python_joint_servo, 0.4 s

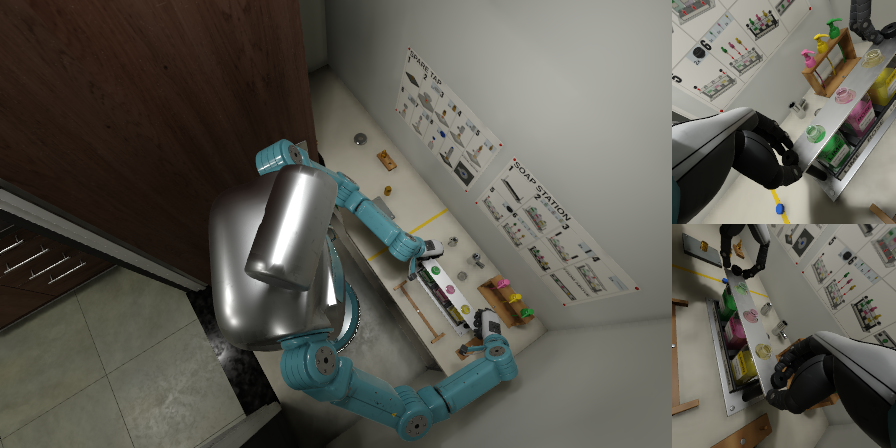R joints 46 34 -45 66 79 -60 -49, 542 -228 986, 1 2 -100, 52 86 2, 27, tips 15 26 124, 24 68 126, 6 68 125. L joints 31 8 -58 98 -6 -91 66, 442 19 989, 4 -1 -100, -99 -15 -4, 27, tips 16 -25 124, 24 -67 125, 6 -68 125. Torso joints 481. Base. Camera 102 -235 2169, 4 34 -94, 98 -18 -2
right.servo_j([0.808, 0.594, -0.788, 1.148, 1.387, -1.045, -0.861])
right.gripper.move(0.027)
right.move_thumb(0.015, 0.026, 0.124)
right.move_index(0.024, 0.068, 0.126)
right.move_middle(0.006, 0.068, 0.125)
left.servo_j([0.540, 0.138, -1.018, 1.717, -0.113, -1.584, 1.148])
left.gripper.move(0.027)
left.move_thumb(0.016, -0.025, 0.124)
left.move_index(0.024, -0.067, 0.125)
left.move_middle(0.006, -0.068, 0.125)
torso.move(0.481)
base.move(0.000, 0.000, 0.000)

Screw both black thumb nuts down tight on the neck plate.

right.servo_j([0.927, 0.488, -0.793, 0.861, 1.536, -1.251, -1.324])
right.move_middle(0.006, 0.067, 0.125)
left.servo_j([0.528, -0.010, -0.981, 1.585, -0.274, -1.768, 1.351])
left.move_index(0.024, -0.066, 0.125)
